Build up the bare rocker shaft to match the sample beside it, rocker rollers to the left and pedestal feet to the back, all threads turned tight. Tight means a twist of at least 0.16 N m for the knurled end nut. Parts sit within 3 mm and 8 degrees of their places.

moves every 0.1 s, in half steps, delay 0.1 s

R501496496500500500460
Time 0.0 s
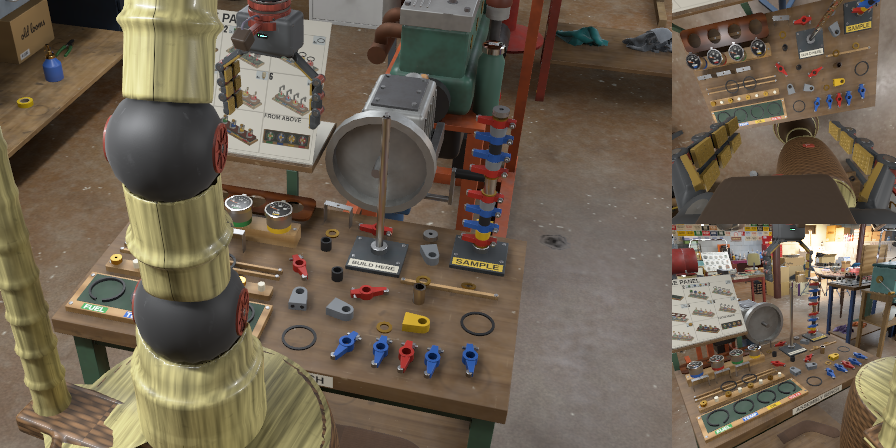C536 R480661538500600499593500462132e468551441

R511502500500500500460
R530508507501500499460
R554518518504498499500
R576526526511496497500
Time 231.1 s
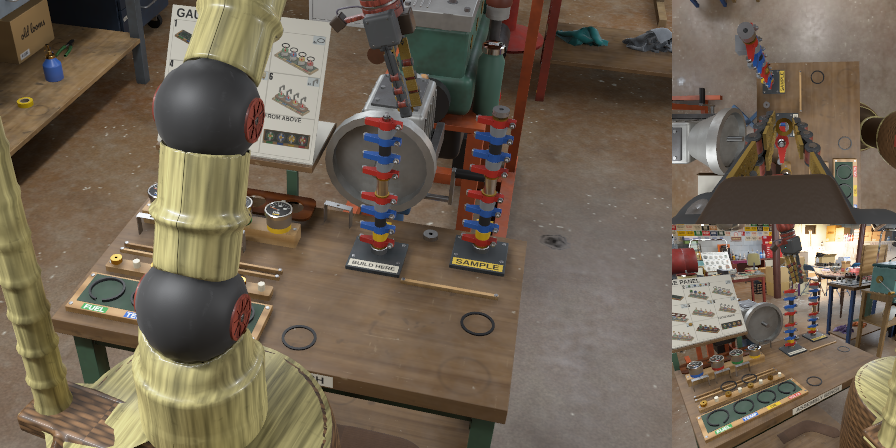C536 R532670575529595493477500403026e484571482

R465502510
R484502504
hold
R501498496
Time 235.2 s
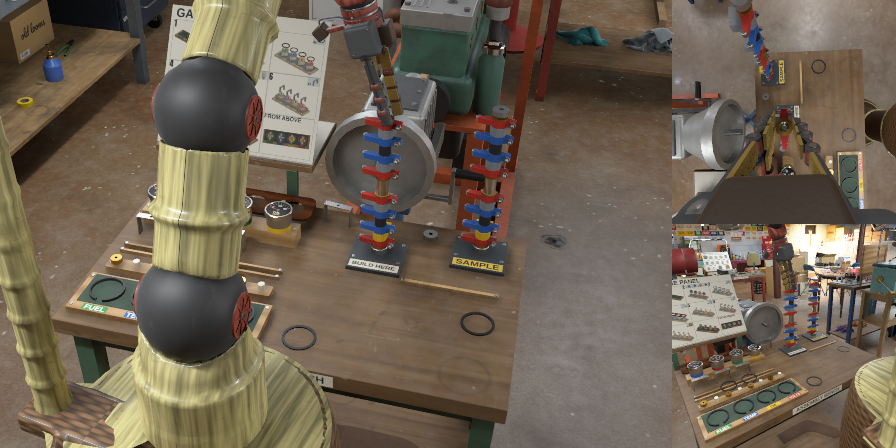C536 R528677577529596493477500403026e483573485

hold
hold
hold
hold
hold
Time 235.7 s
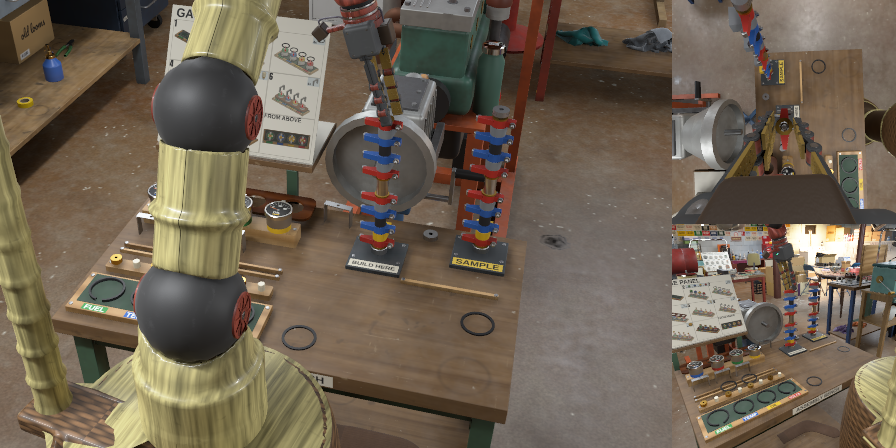C536 R527677577529596493477500403036e483573486

hold
hold
hold
R499486496
R493470499
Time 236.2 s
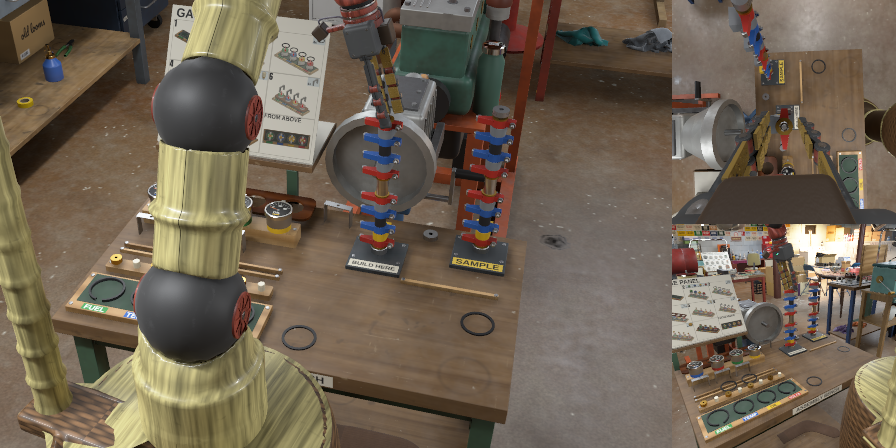C536 R527677577529596493477500403045e483573485

R492454500
R497450500
R521470499501502501500
R554502498
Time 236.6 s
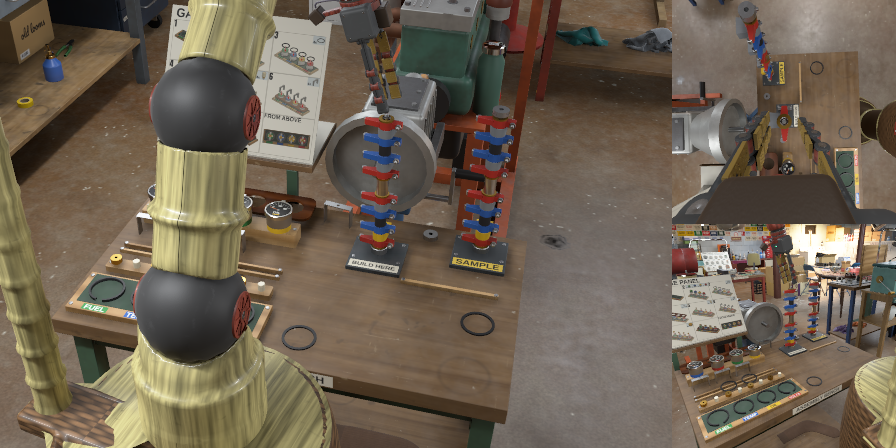C536 R527668577529596494477500403045e482571484

R578540502501504504500
R588562512501506507500
R578582525503510511500
R560598533504512513500
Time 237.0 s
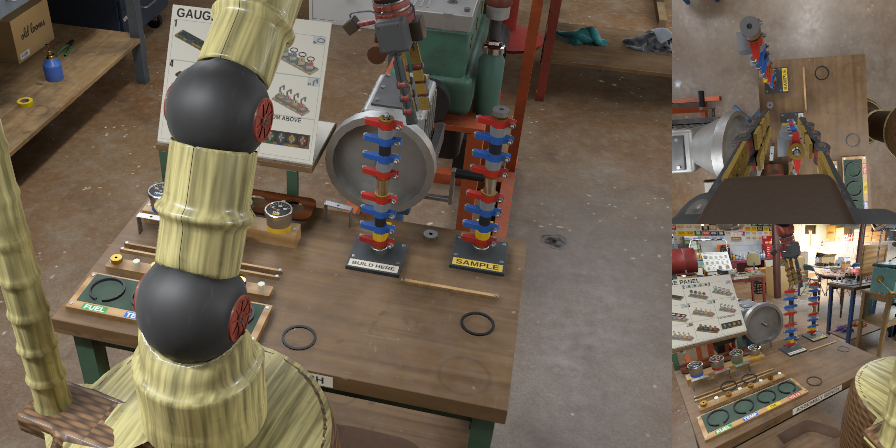C536 R544680580523597493472499404045e492580491

R545610534507514516500
R535616530508516517500
R528618523510518516500
R524622519510518516500
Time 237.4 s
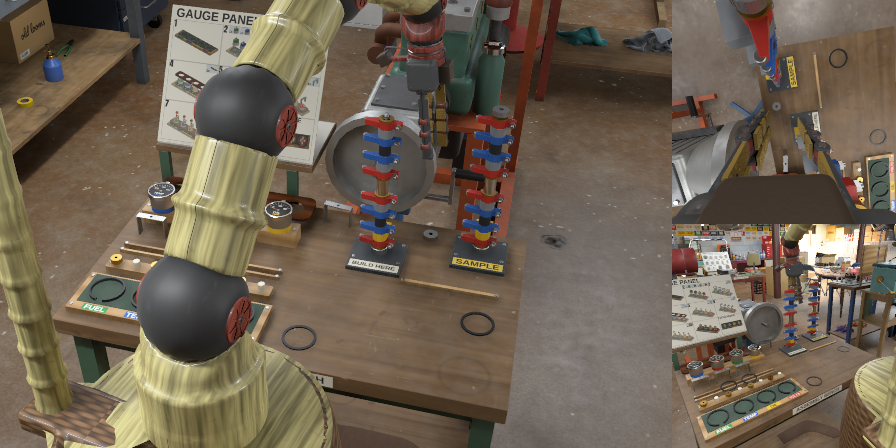C536 R552705587511599495461499408045e503595501

R518620516510514516500
R514618511510512513500
R507606507507508507500
R503588503504506504500
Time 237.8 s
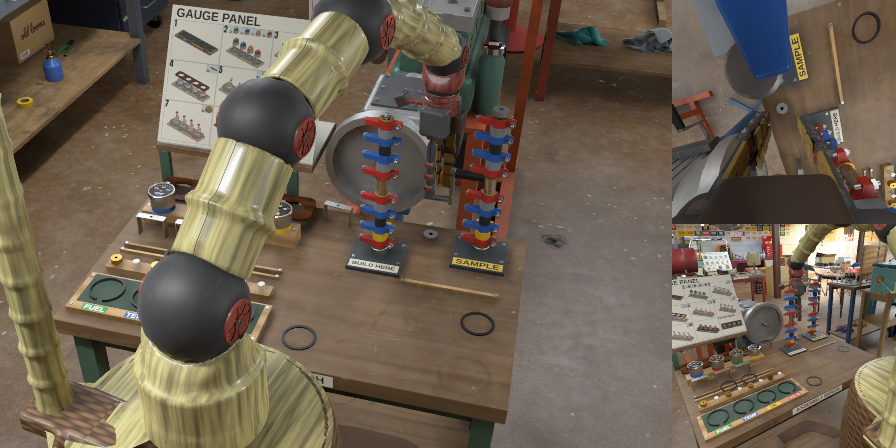C536 R555730590501600499453499412045e511611507

R499564501
R499544499
R497524497503500500500
R499508499
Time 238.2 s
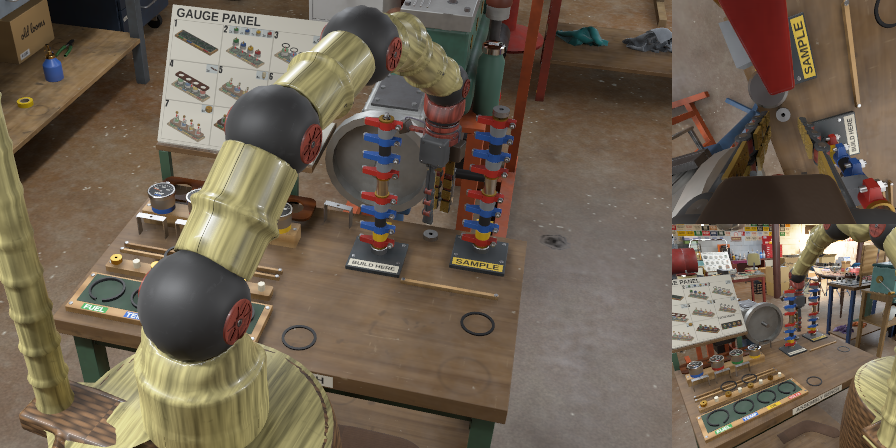C536 R555741590500600500452500412045e513617509

hold
hold
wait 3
R497496497
hold
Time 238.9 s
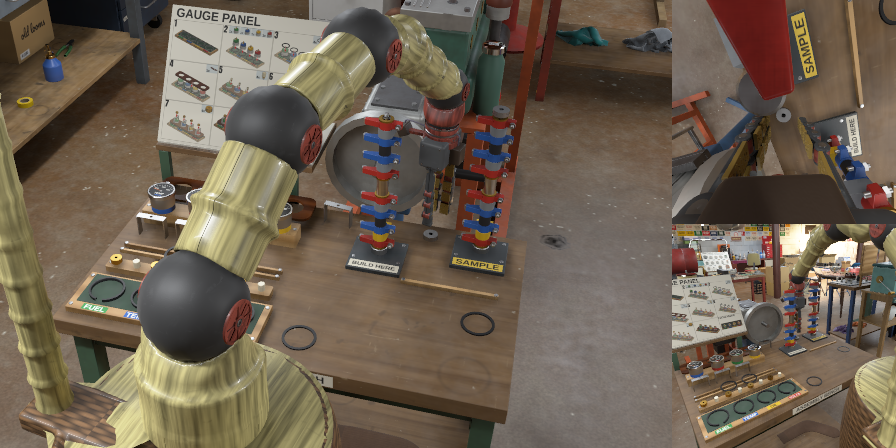C536 R555741590500600500452500412045e513617509

hold
hold
R499514499
R497534500
R496550499
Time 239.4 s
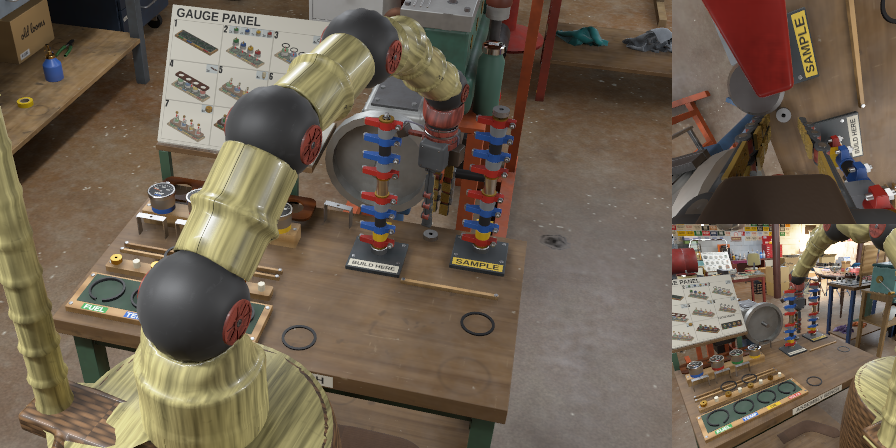C536 R555744590500600500452500412045e513619510

R499548499
R500536497
R500518497
R499504499
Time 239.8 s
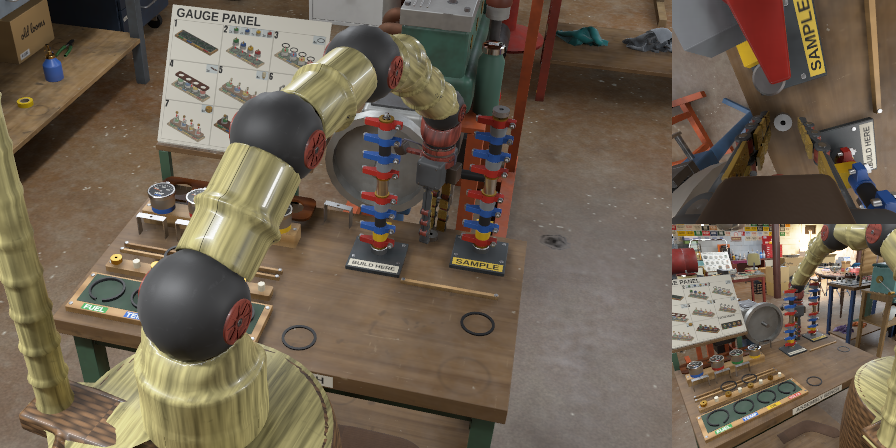C536 R555753591500600500452500412045e514625512

hold
hold
hold
R500498497500500500473
R500500497
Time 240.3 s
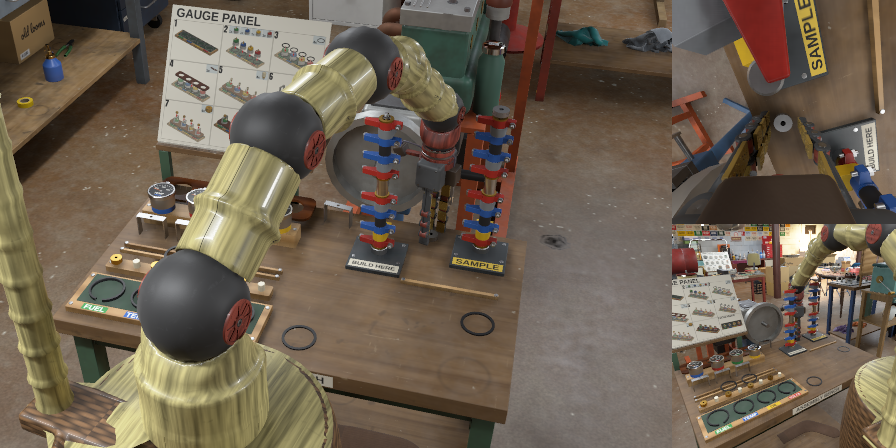C536 R554753591500600500452500412045e514625512

hold
hold
hold
R500498497
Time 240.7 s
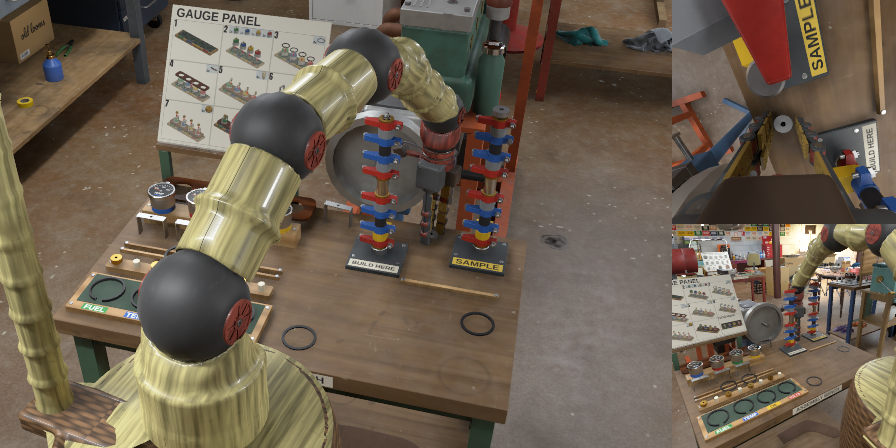C536 R555753591500600500452500412029e514625512

hold
hold
hold
hold
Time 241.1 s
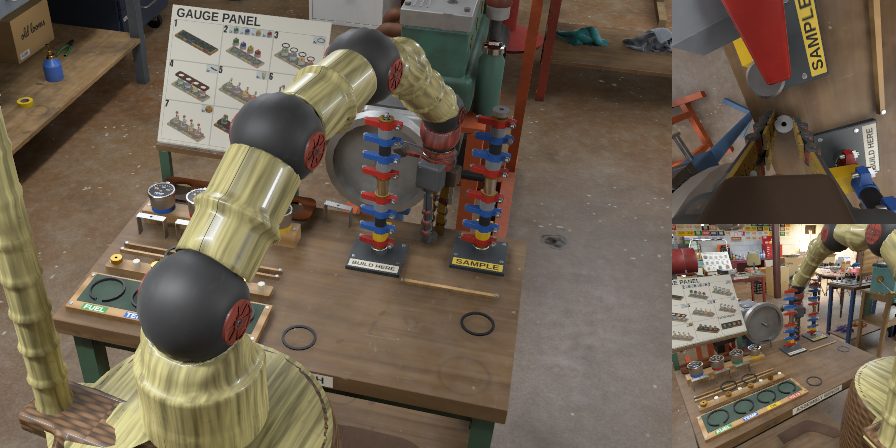C536 R555753591500600500452500412027e514625512

R499478499
R499456499500498500500
R499422499501492499500
R496402499500484500500
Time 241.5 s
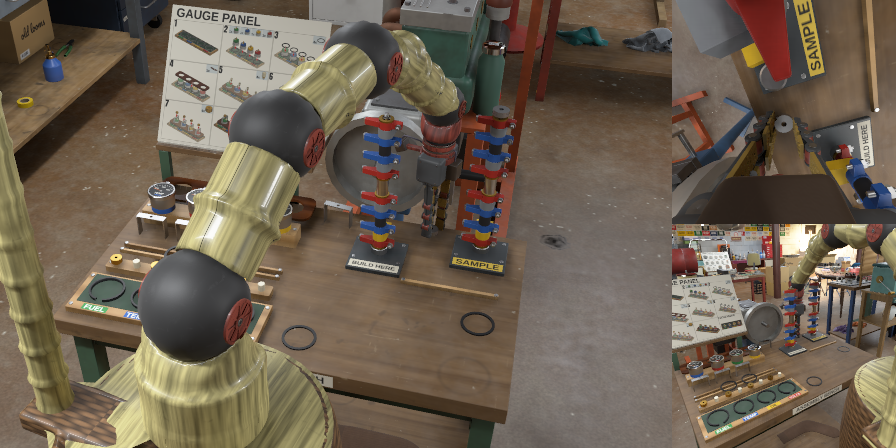C536 R554746591500600500454500411027e513620510

R491380506500466500500
R483374514499446501500
R474376522497428500500
R469384525497416500500
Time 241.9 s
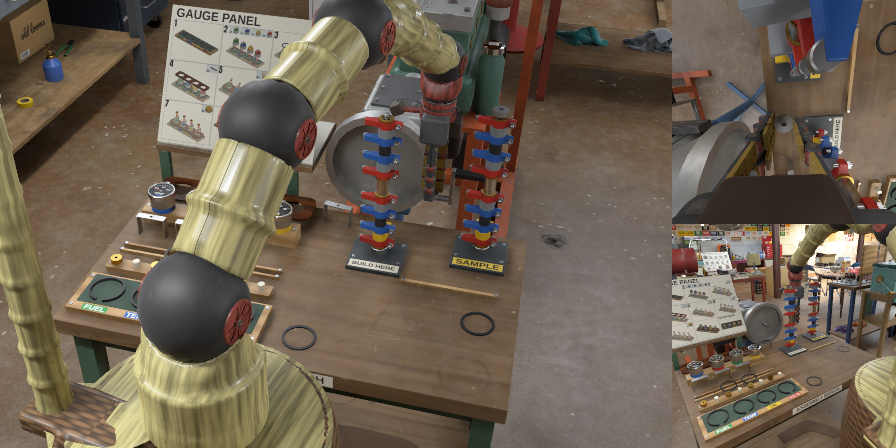C536 R551722594500600500487500401027e509607507

R464388524500412500500
R462386518500410500500
R463384505500412500500
R463382494500412500500
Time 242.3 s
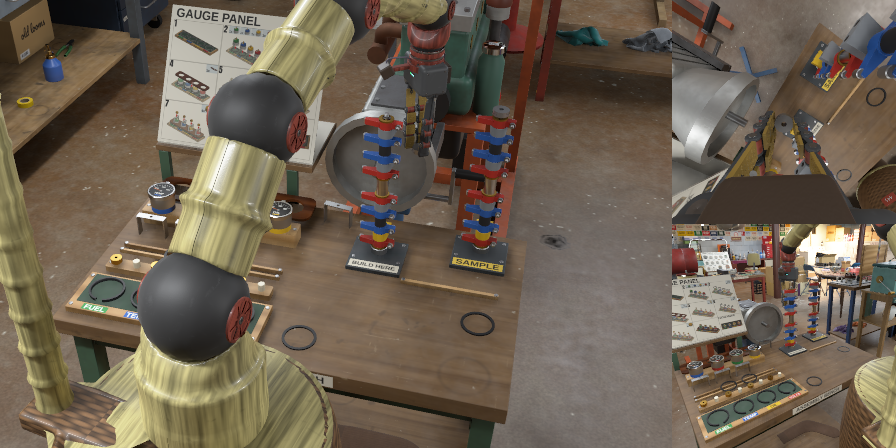C536 R544699598500600501549500413027e503597504

R463386480499412501500
R462388467497416500500
R461400449497430500500
R460414436499446501500
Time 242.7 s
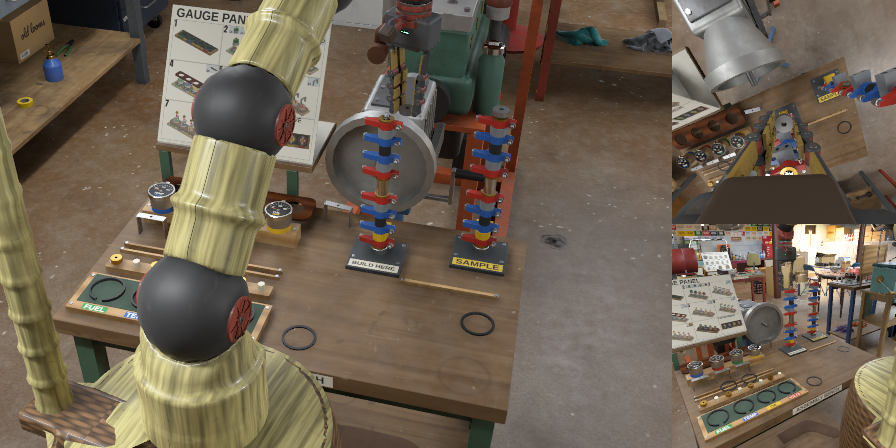C536 R536677592500600500589500454027e496584495

R461442429499464501500
R467464432499480501500
R475486446499490501500
R485494462
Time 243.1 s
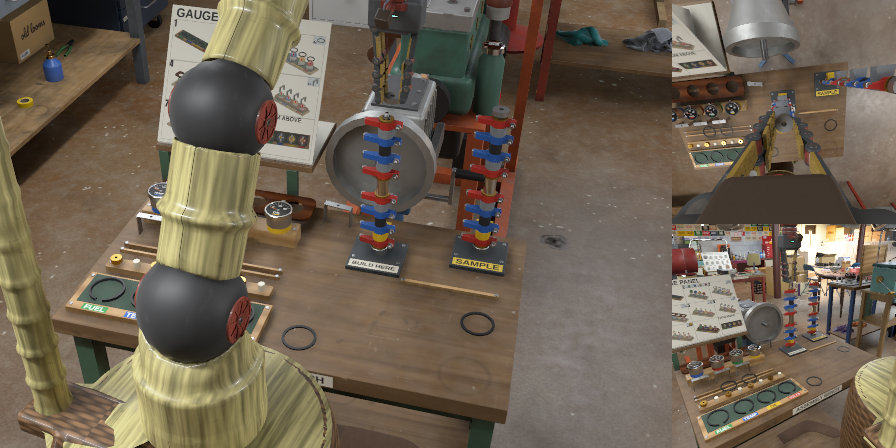C536 R529669579500600501596500471027e491573483

R493498479
hold
hold
hold
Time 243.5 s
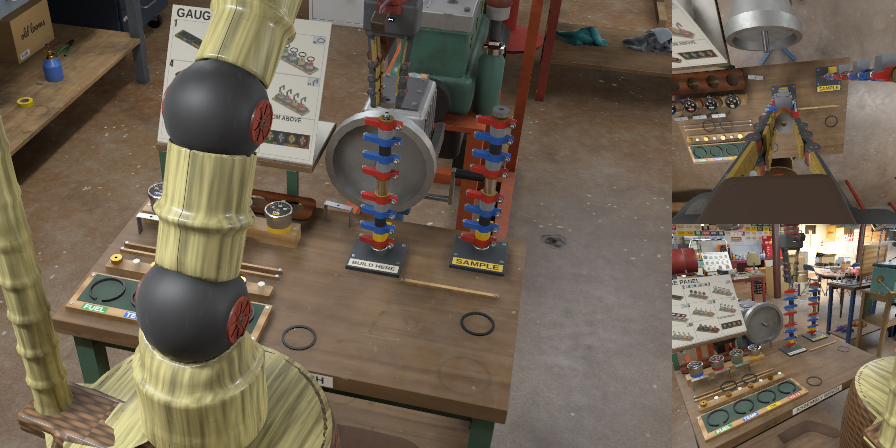C536 R528669577500600500596500472027e490571482

hold
hold
hold
R501496496
hold
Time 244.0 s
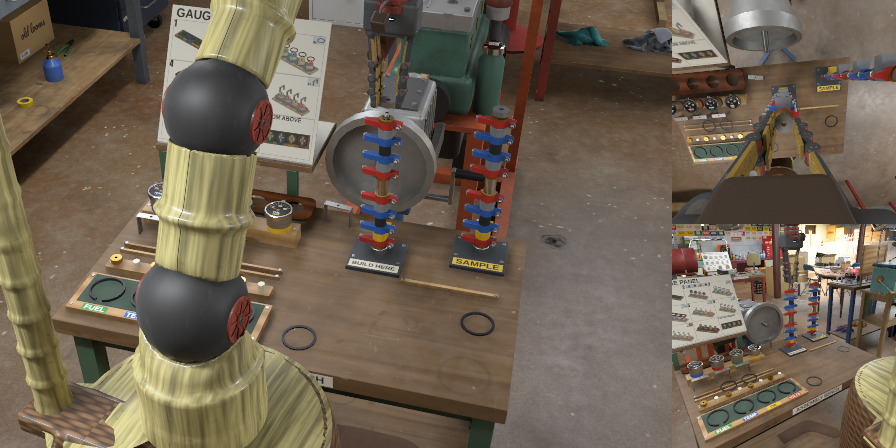C536 R528669577500600500596500472027e490571482

hold
R501500496
R500504497
R500506497
R500506497
R500506497
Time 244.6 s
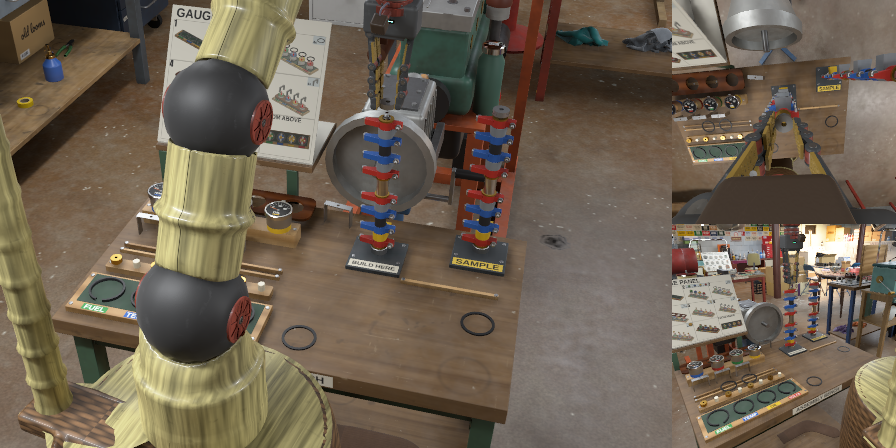C536 R528670577500600500596500471027e490572482

R499506496
R499504496
R501504496
R503502497
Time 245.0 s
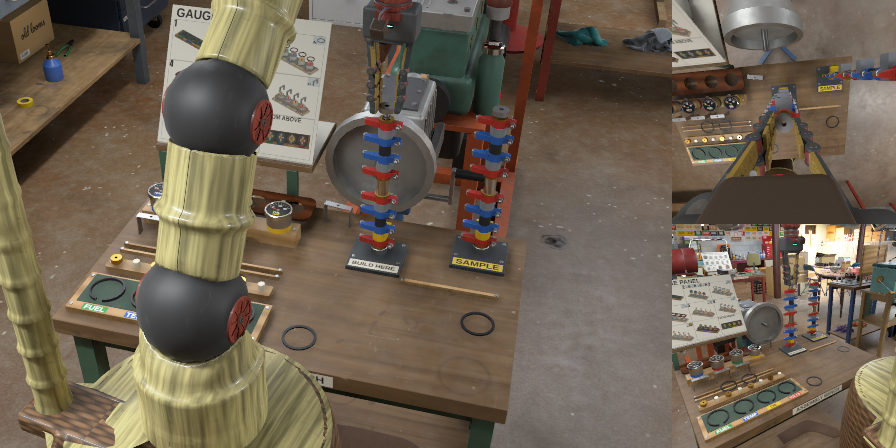C536 R527672577500600500596500472027e490572482

R501504496
R500496497
hold
hold
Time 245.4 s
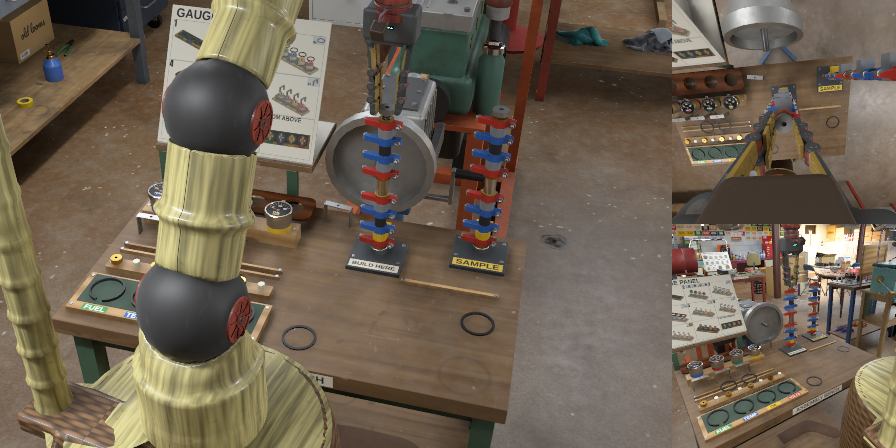C536 R527672577500600500596500471027e490572482

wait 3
R500498497500542500500
R500500497500584500500
R500500497500606500500
R501500496500606500500
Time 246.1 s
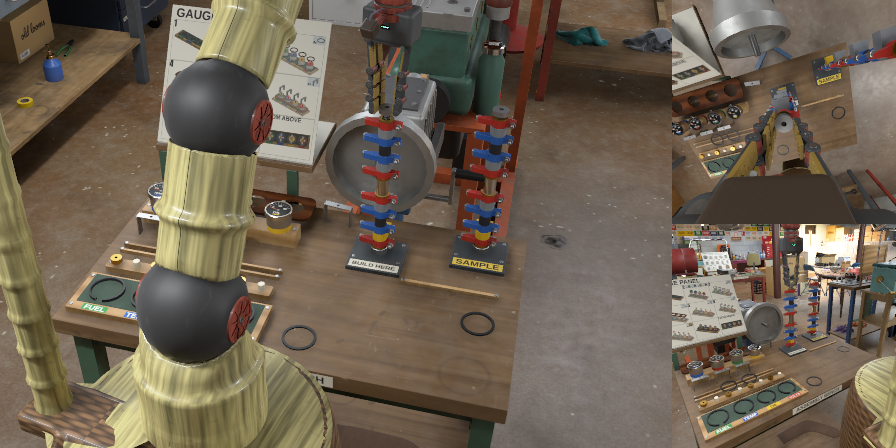C536 R527672577500600500579500438027e490572482

R501500496500606500500
R500502494500606500500
R501502493500608500500
R501502493500608500500
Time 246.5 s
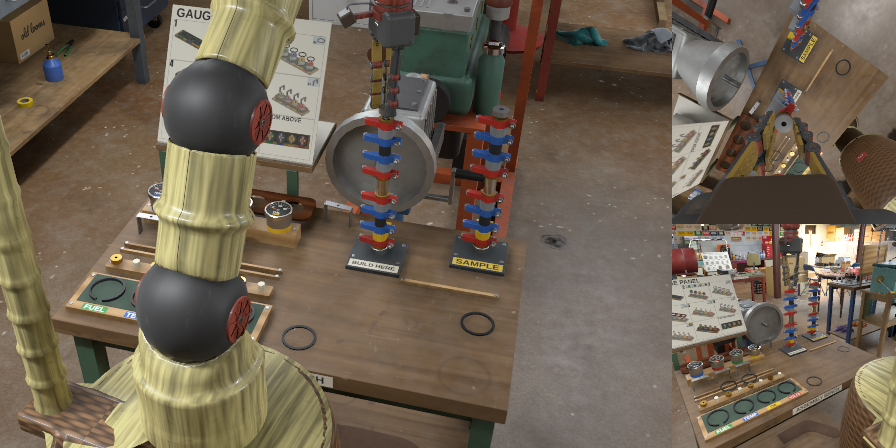C536 R527673577500600500514500401027e490572482

R501502493500606500500
R501502493500606500500
R501502493500606500500
R501502493500608500500
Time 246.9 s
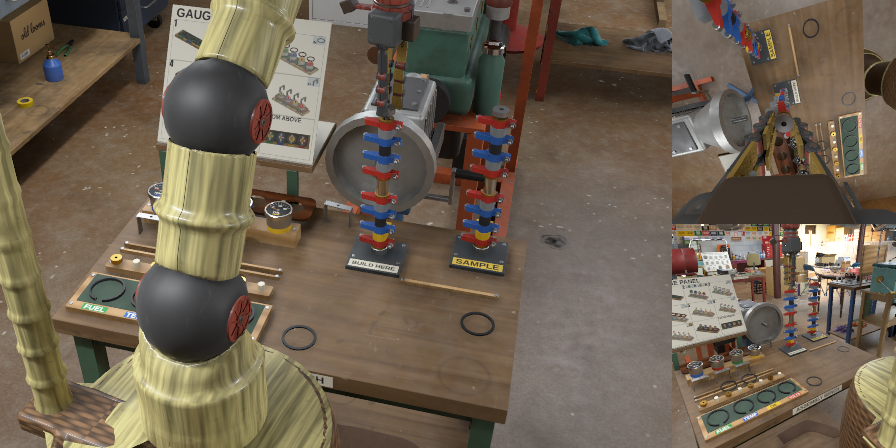C536 R527673577500600500442500419027e490572482

R500502492500608500500
R500502492500606500500
R500498492500606500500
R499492493500600500500
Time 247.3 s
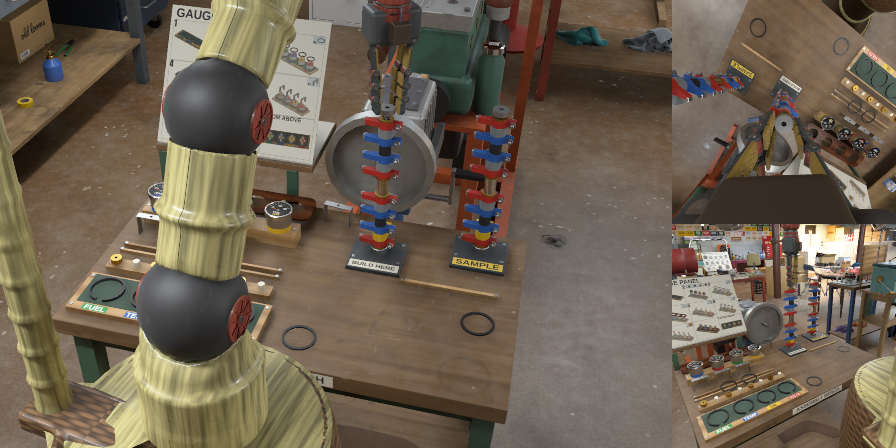C536 R527673577500600500402500481027e490572482

R499492493500564500500
R499492493500526500500
hold
hold
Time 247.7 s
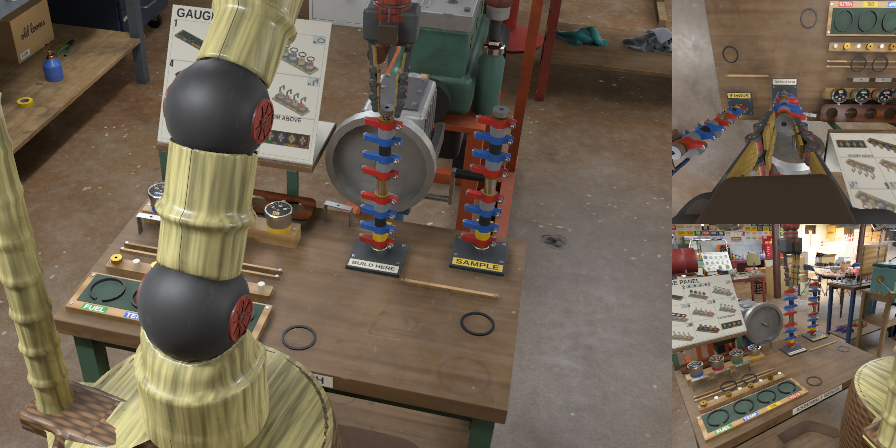C536 R528673577501600500402501520027e490572482

R500496497500500500500
hold
hold
hold
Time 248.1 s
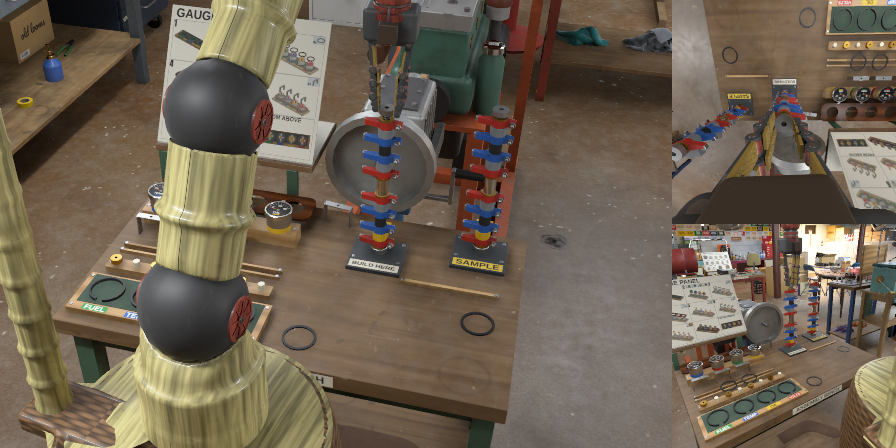C536 R528673577501600500402501520027e490572482

R500498497500500500500
hold
hold
hold
R500498497500500500511
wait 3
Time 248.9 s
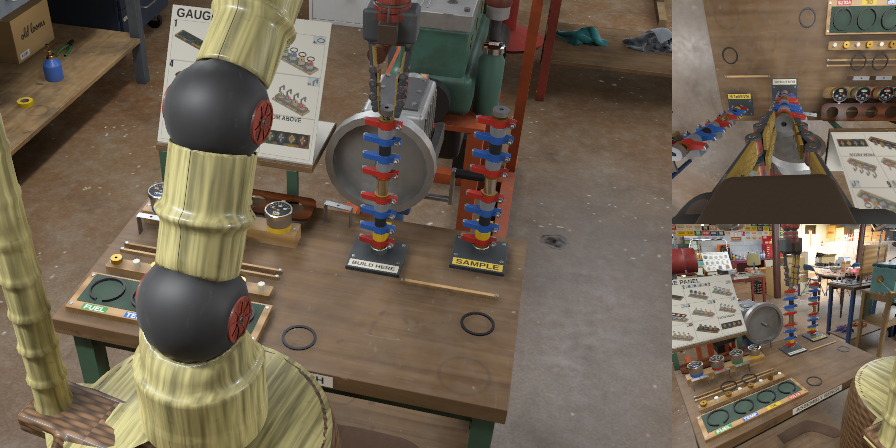C536 R528673577501600500402501521029e490572483

hold
hold
hold
R501494496500472500500
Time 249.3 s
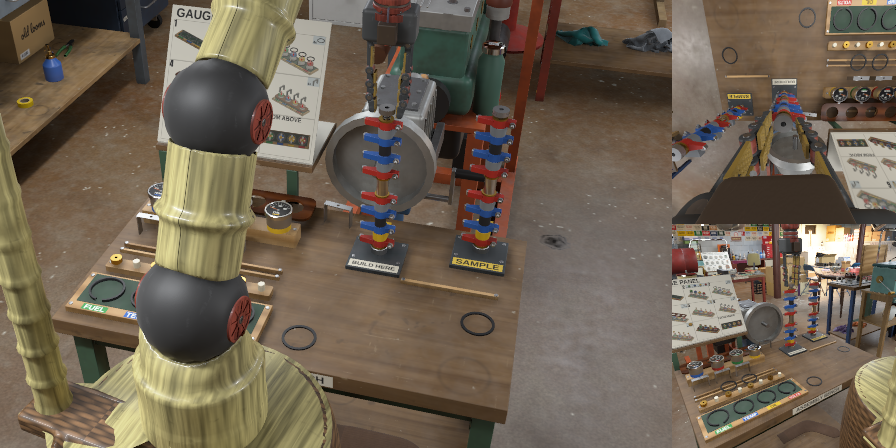C536 R527673577501600500402501521038e490572483

R500492494500430500500
R499492493500400500500
R499494493500388500500
R501496496499382501500
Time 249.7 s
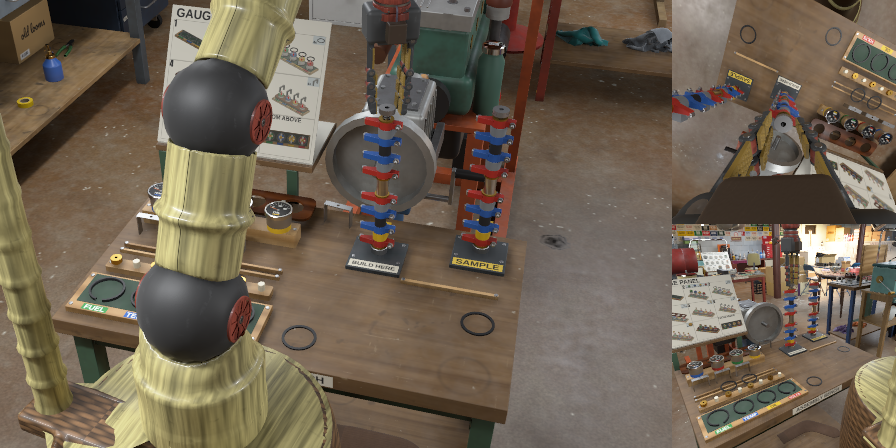C536 R527672577501600500408501460038e490572482

R503498497499382501500
R503498497500382500500
R501498496500382500500
R500496497500382500500
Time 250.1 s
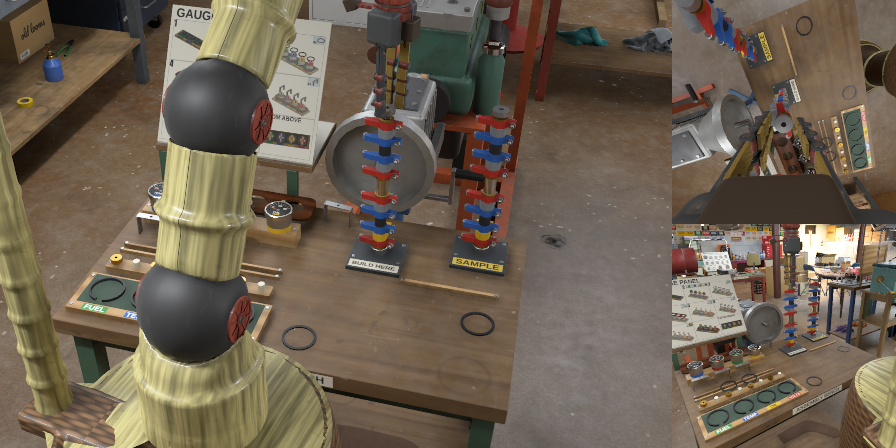C536 R527672577500600500469500405038e490572482

R500496497500382500500
R500498497500382500500
R501498496500382500500
R503498497500382500500
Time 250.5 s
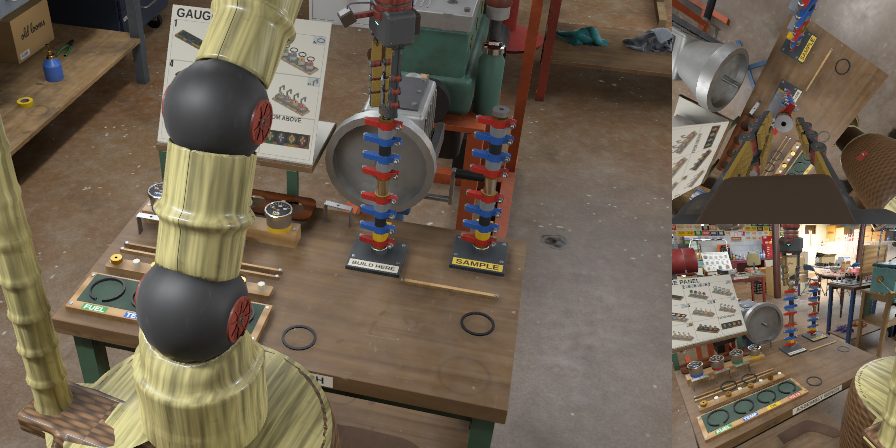C536 R527672577500600500551500414038e490572482

R503498497500382500500
R501498496500382500500
R500498497500382500500
R500496497500382500500
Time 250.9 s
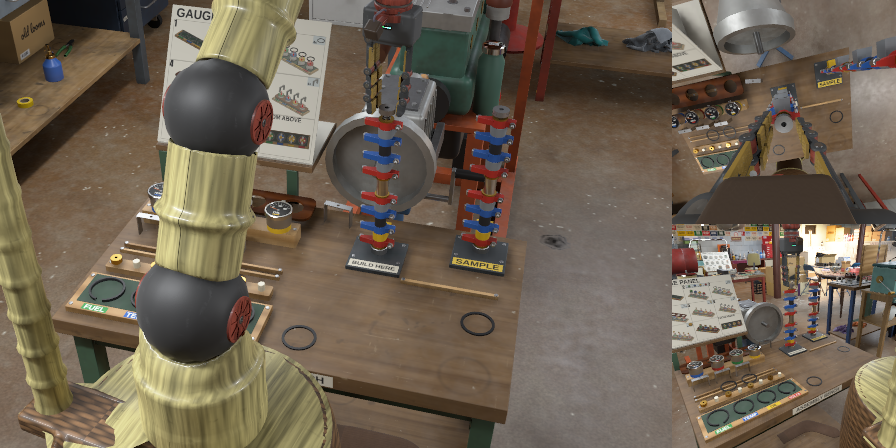C536 R528673577500600500598500481038e490572482

R501496499501382499500
R503498497501382499500
R501498496500380500500
R501498496500380500500
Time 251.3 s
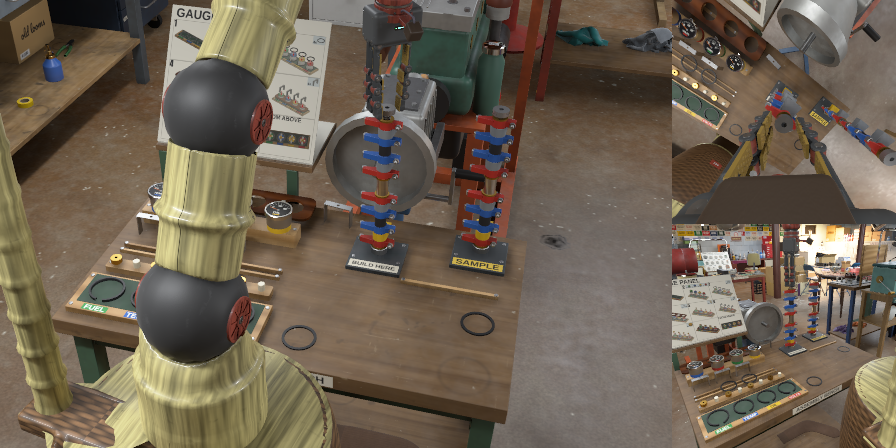C536 R528673577500600500579500561038e490572482

R501498499500382500500
R501498496500382500500
R500498497500382500500
R501496496501382499500
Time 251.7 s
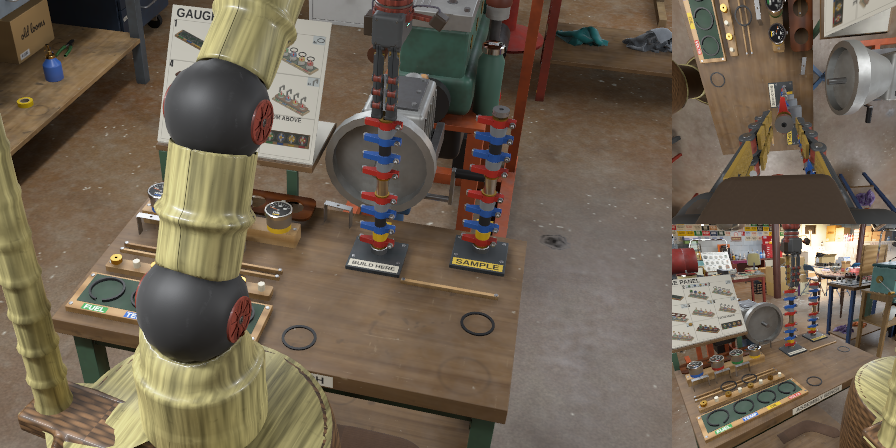C536 R528673577499600500507500600038e490572483

R500496497501382499500
R501496496500382500500
R500498497500382500500
R501498499500404500500
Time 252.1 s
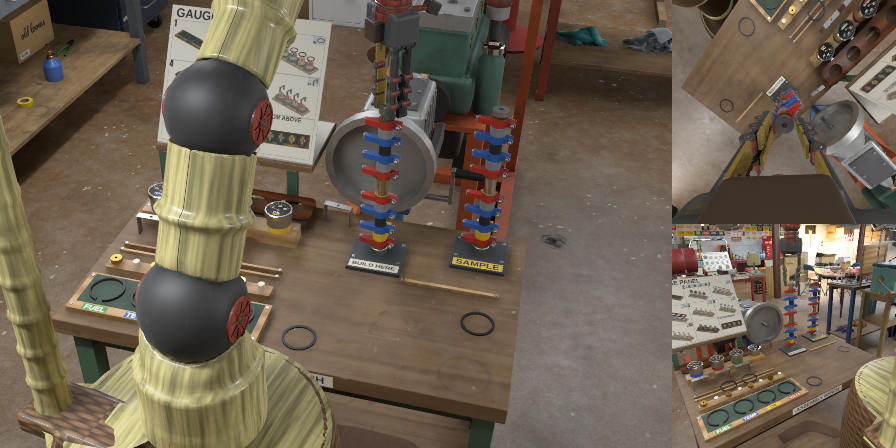C536 R528673577500600500430500572038e490572483

R501498499500448500500
R501498496500484500500
hold
R501496496
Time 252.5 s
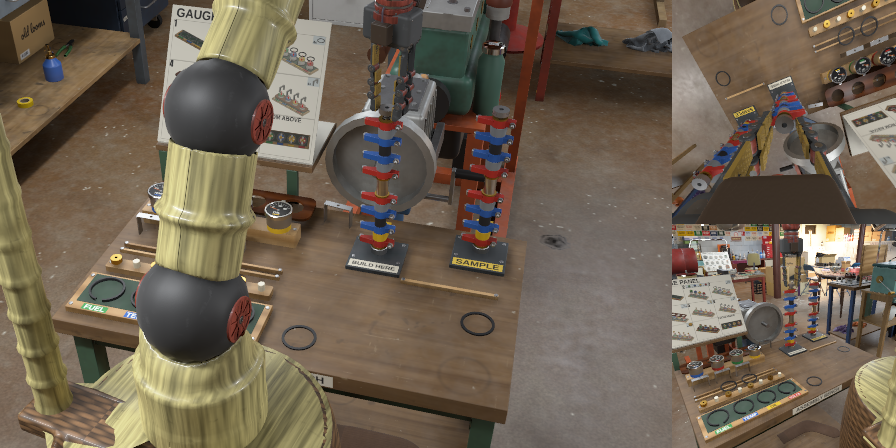C536 R528673577500600500415500553038e490572483

R500496497500502500486
hold
R500496497500506500500
R503496497501510499500
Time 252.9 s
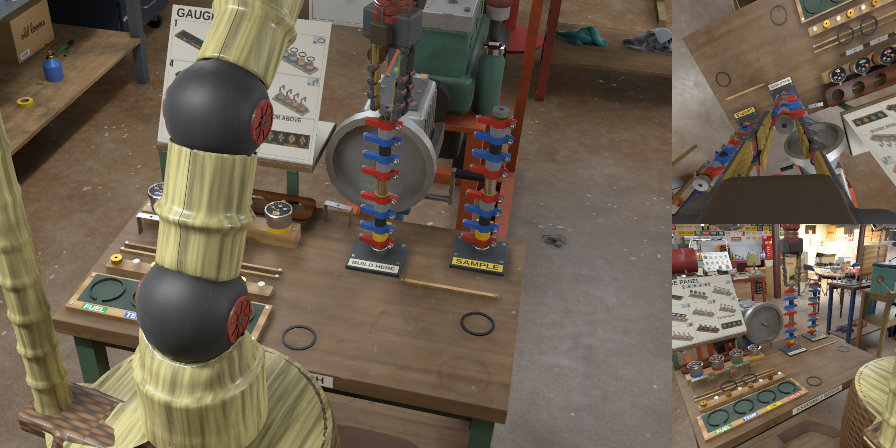C536 R528673577500600499417500555035e490572483

R501496496501528499500
R503496494500556500500
R503496494501584501500
R503496494500600500500
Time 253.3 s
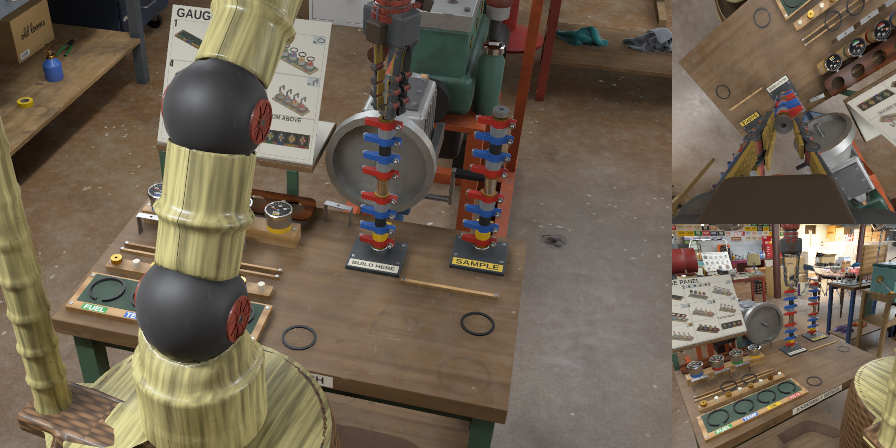C536 R527673577500600500441500581027e490572482

R503496494500608500496
R503496494500612500500
R503496494500612500500
R503496494500612500500
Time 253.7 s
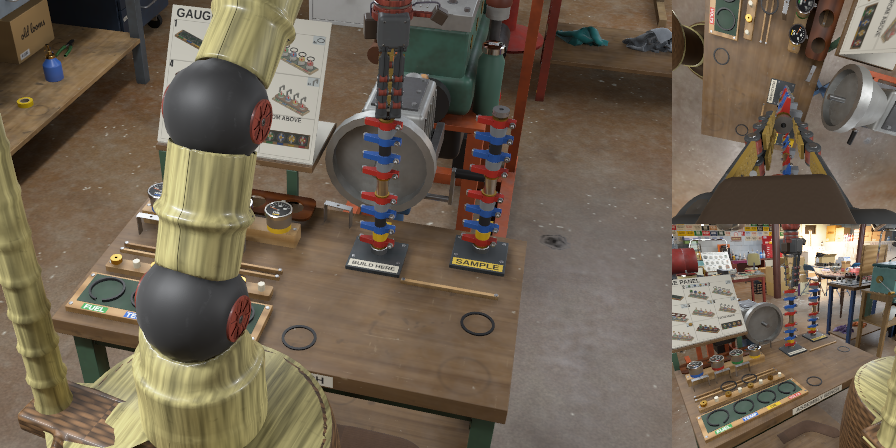C536 R528673577500600500515500599027e490572483

R503496494501598501500
R503496494500570500500
R501496496500548500500
R501496496500540500500
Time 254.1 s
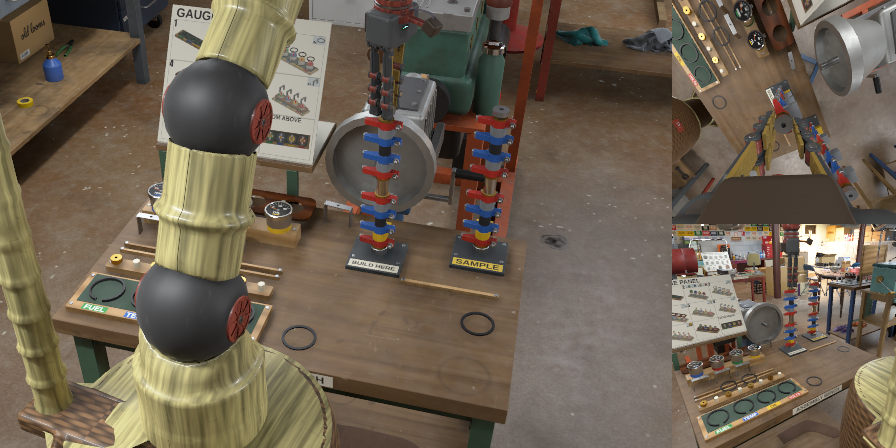C536 R528673577500600500564500577027e490572483

R501496496500538500500
R501496496500536500500
R501496496500550500500
R501496496500578500500
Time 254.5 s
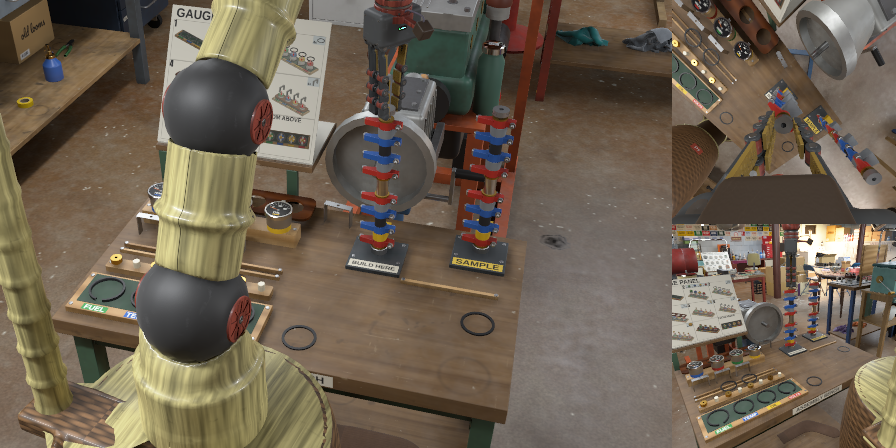C536 R528673577500600500584500555027e490572483

R501496496500600500500
R501496496501608501500
R501496496501610501500
R501496496501610501500
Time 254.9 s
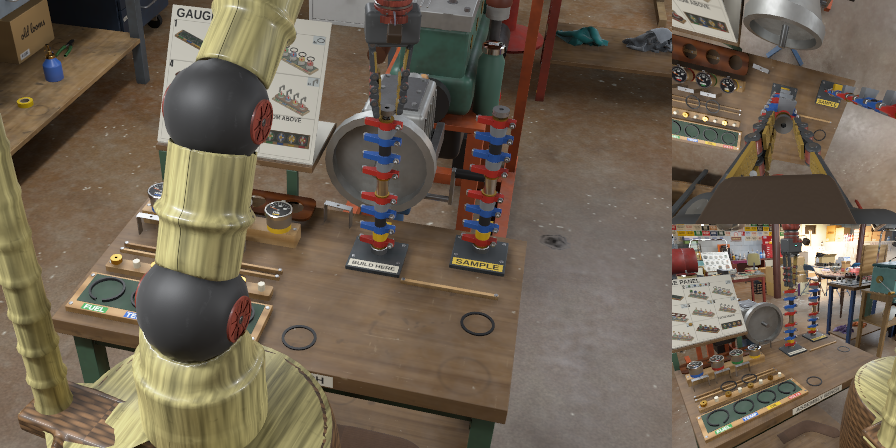C536 R528673577500600500599500484027e490572482

R501496496500610500500
R501496496501610501500
R503496497501610501500
R503496497501610501500
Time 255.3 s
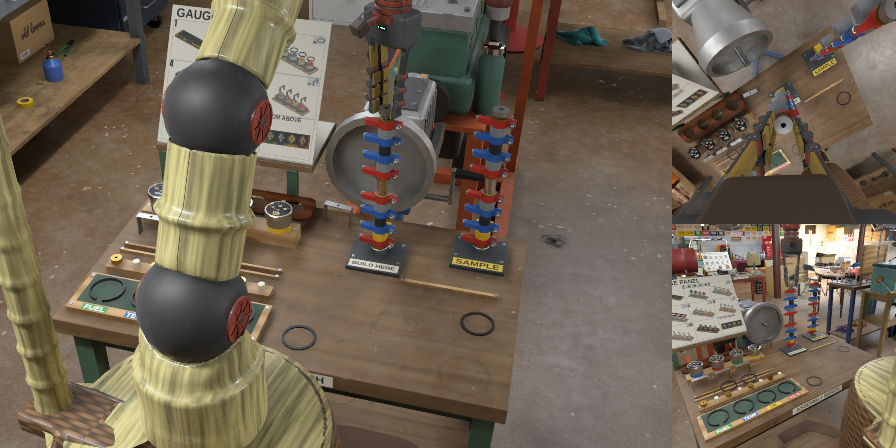C536 R528673577500600500558500419027e490572482

R501496499500610500500
R503496497500610500500
R503496497501598499500
R503496497501570499500
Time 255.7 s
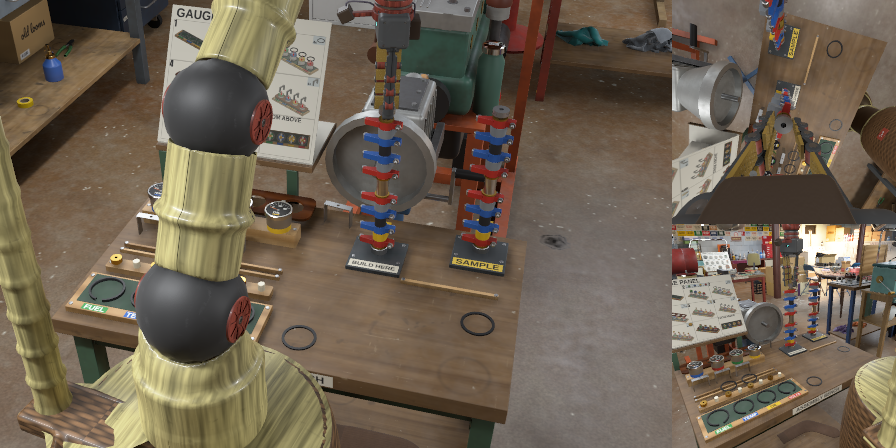C536 R528673577500600500487500401027e490572483

R503496497501548499500
R503496497500538500500
R503496497500536500500
R503496497501536499500
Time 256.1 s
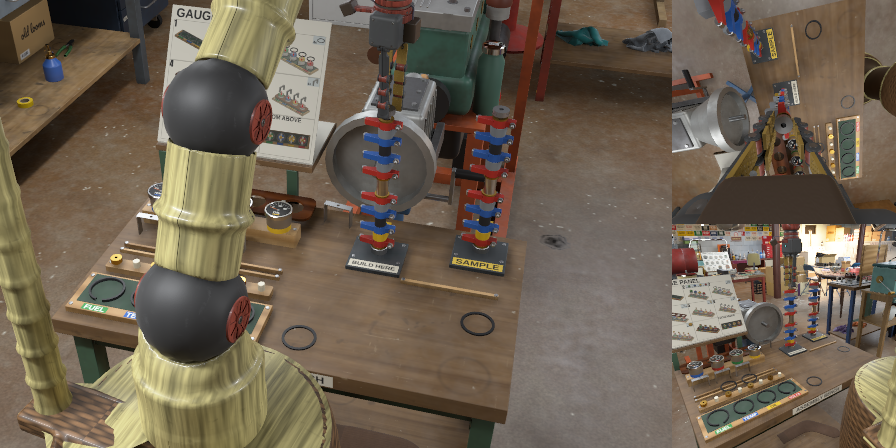C536 R527673577500600500457500410027e490572483

R503496497501550499500
R503496497500576500500
R503496497500598500500
R504496496501608499500
